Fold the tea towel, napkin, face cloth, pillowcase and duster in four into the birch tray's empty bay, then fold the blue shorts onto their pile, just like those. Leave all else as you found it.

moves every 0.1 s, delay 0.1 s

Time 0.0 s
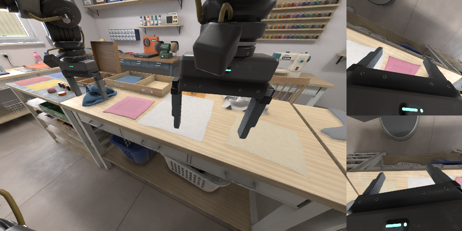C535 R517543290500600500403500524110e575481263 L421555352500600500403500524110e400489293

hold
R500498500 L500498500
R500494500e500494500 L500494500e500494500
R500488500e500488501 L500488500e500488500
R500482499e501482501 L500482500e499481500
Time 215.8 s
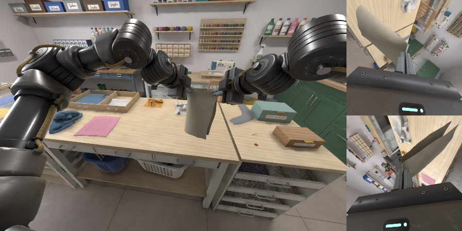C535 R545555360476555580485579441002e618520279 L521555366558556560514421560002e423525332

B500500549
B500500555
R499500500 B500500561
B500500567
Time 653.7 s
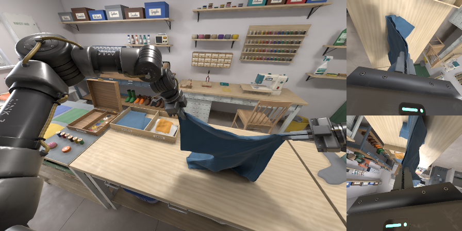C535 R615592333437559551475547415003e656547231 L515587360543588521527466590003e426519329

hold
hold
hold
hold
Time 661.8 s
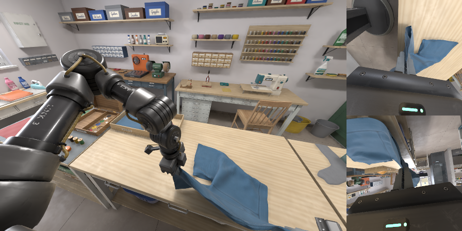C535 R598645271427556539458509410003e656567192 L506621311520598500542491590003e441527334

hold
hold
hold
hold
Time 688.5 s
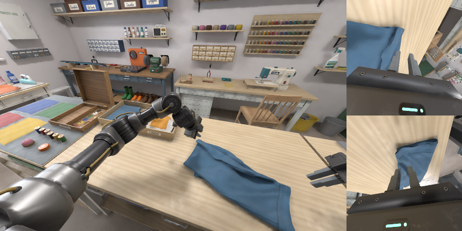C535 R631618300457590512453490412022e656545230 L539618366550578537538442572022e449585337

hold
hold
hold
hold
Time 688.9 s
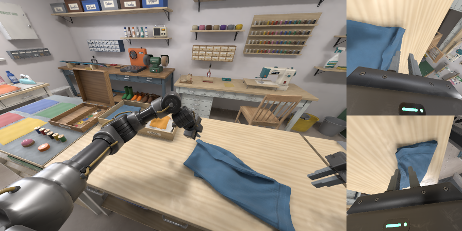C535 R631618300459590512454491411022e656544229 L539618365550579536537443573022e448584337

L500499499
R499500500 L500499499
hold
hold
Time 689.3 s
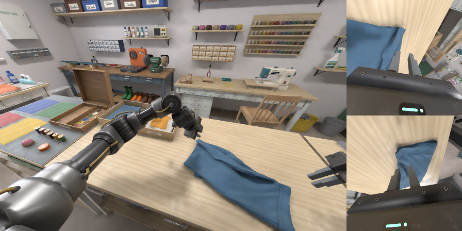C535 R631618300459590512454491411022e656544230 L539618365550579536537443573022e448584337

L501508497502502501495e498500500
L503516495503503501489e494501500
L504522494504504501500e493501500
L504522494504504501491e493502500
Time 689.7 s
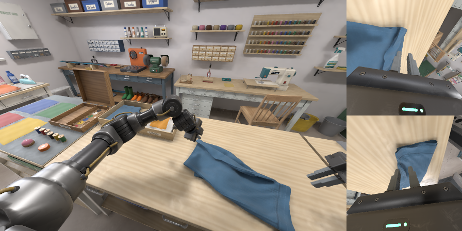C535 R631618300459590512454491411022e656544230 L540622364550578537540441570011e448584338

L504522493504504501500e494508499
L505522493504504501495
L505522493504504501500
L505521494504504500500
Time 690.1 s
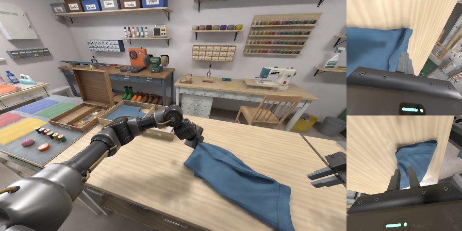C535 R631618300459590512454491411022e656544230 L541631361551577539544438565000e446587337

L503522497503503500500
L502522501
L502522503
L503522504
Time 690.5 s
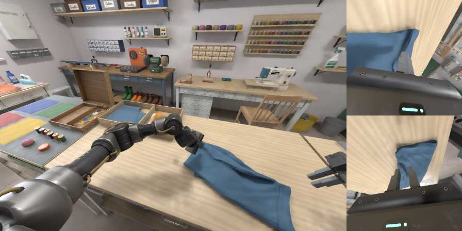C535 R631618300459590512454491411022e656544230 L543639360552576540547436561000e445593335

L503522504
L504520504
L506514508
L510505514
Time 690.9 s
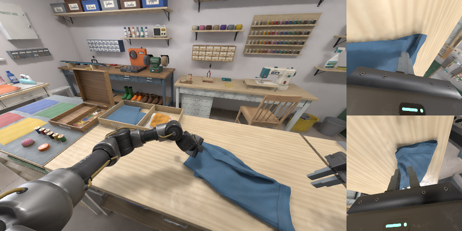C535 R631618300459590512454491411022e656544230 L544648362552576540547436561000e445598333

L512499517
L512498517
L511498518
L511499518
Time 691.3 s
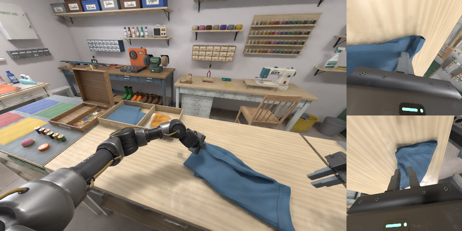C535 R631618300459590512454491411022e656544230 L549648369552576539547436561000e449598333

L511499518
L512499517
L512498515
L512498513
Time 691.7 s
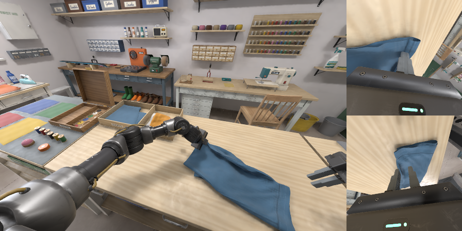C535 R631618300459590512454491411022e656544230 L554648376552576539547436561000e456595333

L512497512
L512497511
L512497511
L512498510
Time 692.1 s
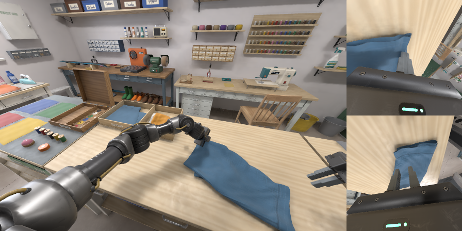C535 R631618300459590512454491411022e656544230 L559647380552576539547436561000e462592332

L513498501
L514497491
L516497484
L516497483
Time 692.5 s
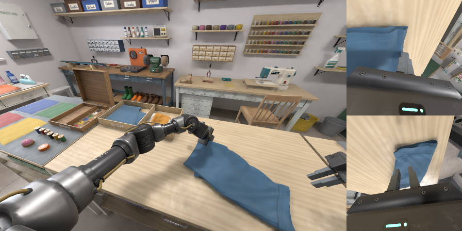C535 R631618300459590512454491411022e656544230 L564646380552576540547436561000e468591331

L517497482
L516497483
L516498484
L516498484
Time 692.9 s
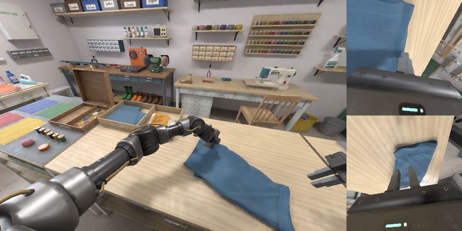C535 R631618300459590512454491411022e656544230 L571645373552576540547436561000e473591329

L515498483499503499500
L515498482498505497500
L514498483497507496500e503500499
L514498483496507496500e503499499
